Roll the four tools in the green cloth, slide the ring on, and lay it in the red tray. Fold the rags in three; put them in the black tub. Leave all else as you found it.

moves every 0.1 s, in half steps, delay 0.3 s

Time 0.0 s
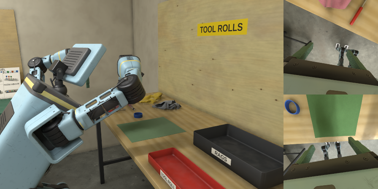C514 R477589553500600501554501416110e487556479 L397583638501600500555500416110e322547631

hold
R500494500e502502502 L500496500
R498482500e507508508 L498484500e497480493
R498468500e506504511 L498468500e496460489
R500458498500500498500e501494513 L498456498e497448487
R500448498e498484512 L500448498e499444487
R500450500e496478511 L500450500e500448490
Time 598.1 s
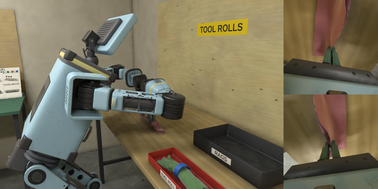C514 R512618548508600502595491529010e529571472 L501617588509600503405509471003e454561650

R547452500508496491500 L541454498498496489500
R549458498508494491500 L544460497498496489500
R552460494508494493500 L546460493498496489500
R557462489508494493500 L550462488498496489500
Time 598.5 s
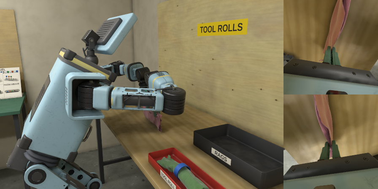C514 R520608548512599507594486531010e529565469 L508607588515599502406514469003e455555649

R562466484508496491500 L557466483500496490500
R565468481508496491500 L562468478500498490500
R566470479508496491500e494482468 L562470476500498490500
R564472478506494493500 L560472478500496490500
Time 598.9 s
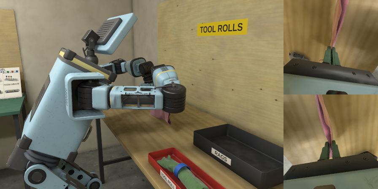C514 R532600546516598513592480534010e528562463 L518599586522598501408521466003e459552644

R559476480506496493500 L553476480500496490500
R552480484505498495500 L547480481500498492500
R545484489503498496500 L542484486501498494500
R539486490501498496500 L537488491e516488473
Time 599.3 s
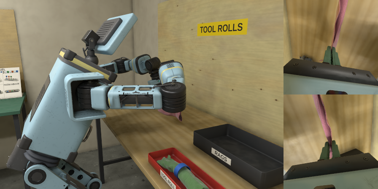C514 R545593542521596519589473537010e527559456 L531592581528596502411527463003e465549636

R530490492501498496500 L528492494501498496500e511490478
R521494496 L520494494e507494485
R511498498 L511498498
hold
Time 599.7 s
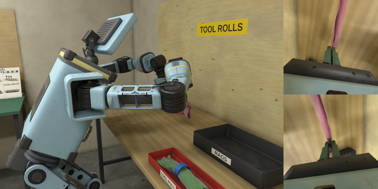C514 R555590539523595521588470537010e526559455 L540589578531595502412530463003e468547630

hold
hold
hold
hold
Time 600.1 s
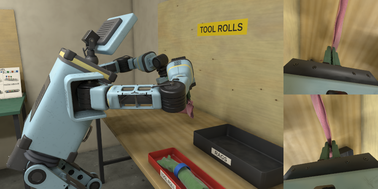C514 R557589539524595521588470538010e527559455 L542589577532595503413531462003e469547629

hold
hold
hold
hold
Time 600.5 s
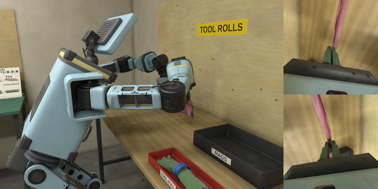C514 R557589539524595521588470538010e527559455 L542589577532595503413531462003e469547629

hold
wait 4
B500498500
B501495500
B501492500
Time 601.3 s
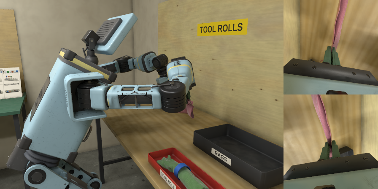C514 R557589539524595521588470538010e527559455 L542589577532595503413531462003e469547629

B502489500
B503486500
B503483500
B503480500
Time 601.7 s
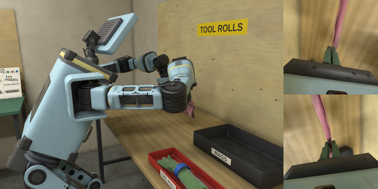C514 R558589536524595521588470538010e528559452 L543589575532595503413531462003e470547626

B504477501
B504474501
B504472500
B505470500
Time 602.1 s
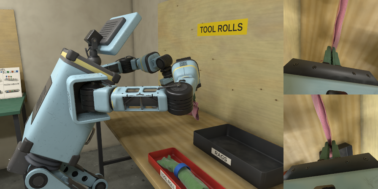C514 R563589529524595521587470538010e533559445 L548589568532595503413531462003e475547619

B506468500
B506466501
B506464501
B506463500
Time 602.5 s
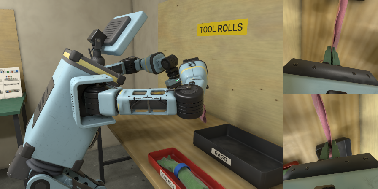C514 R571589517524595521587470538010e540559434 L556589555532595503413531462003e482547608

B506462500
B506462500
B506461501
B507461501
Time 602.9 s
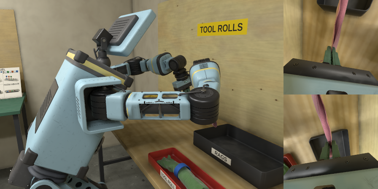C514 R580589503524595521587470538010e549559420 L565589541532595503413531462003e491547594

B507460501
B506461500
B506462500
B506463500
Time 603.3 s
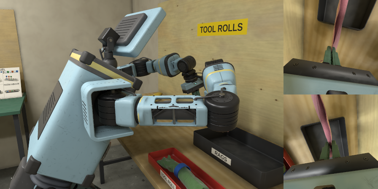C514 R588589491524595521587470538010e559559406 L573589529532595503413531462003e500547580

B506463501
B506465501
B506466500
B505468500
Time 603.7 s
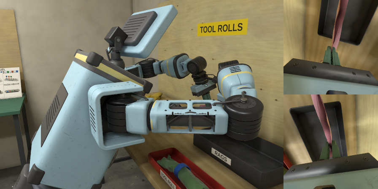C514 R597589477524595521587470538010e568559392 L582589515532595503413531462003e509547566

B505471500
B505473500
B504475500
B503478501
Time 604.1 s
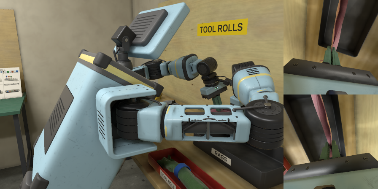C514 R606589464524595522587470538010e575559381 L591589502532595503413531462003e517547554

R500500500 B503481501
B503484500
B502487500
B502490500
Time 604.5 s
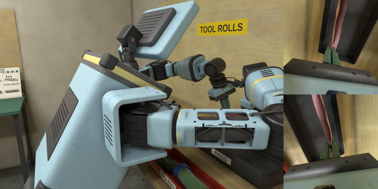C514 R611589457524595522587470538010e581559372 L595589495532595503413531461003e522547546

B501493500
hold
hold
hold
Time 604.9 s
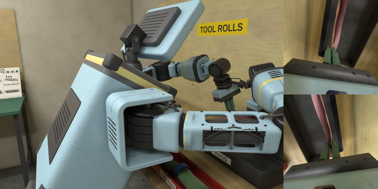C514 R613590453524595522587470538010e584559369 L598589491532595503413531462003e524547542

hold
hold
hold
hold
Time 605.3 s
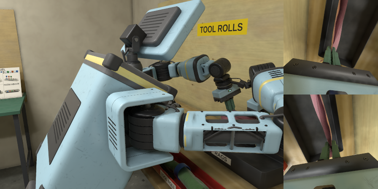C514 R613590453524595521587470538010e584559369 L598589491532595503413531461003e524547542

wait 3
R504510501 L504508501500500502500
R508520502498502502500 L510520502501500504500
R513532505495502503500 L515534505501500504500
R517542506495502503500 L517542506501500504500
R515546507495502503500 L515544505501500504500
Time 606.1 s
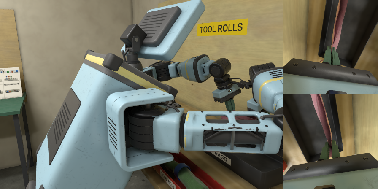C514 R614592453523595521588470538010e584560369 L599591491531595503413530462003e525548541

R509542504495502503500 L510544502501500506500
R502538500495500503500 L502540500
R498534498496500501500 L498536500501500504500
R495532497498500502500 L494532499501500504500
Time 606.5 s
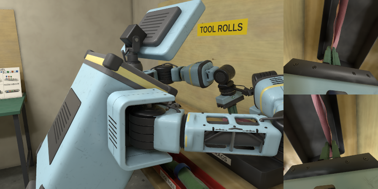C514 R617600454521596517589474538010e584563372 L602599492528596504412527462003e527553538

R491532496497500504500 L491530496501500506500
R487532495495502505500 L487530493499498506500
R483532494 L483532492499498506500e502508498
R479532492497500504500 L479532492501500504500
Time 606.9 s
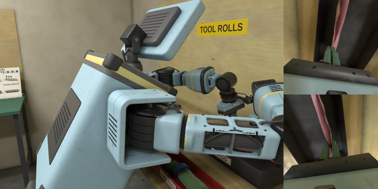C514 R616607454519597515589476539010e584566372 L601606492524597504411524462003e528557538

R478532489497500504500 L476530489501500504500
R476534489495500503500e498506491 L474532488499500506500
R476532489495500503500 L476534489499500506500
R474532488495500505500 L476532489501500506500
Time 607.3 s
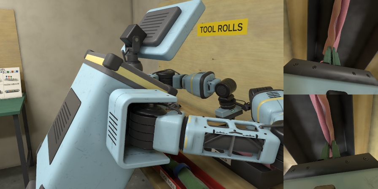C514 R612615452516598511590480539010e584570371 L597614490520598505410520461003e528560538

R474530488 L474530488
R476528489495500503500 L476528489501498504500
R477526491 L477524491501498504500
R481522492498502502500 L481522492501500504500
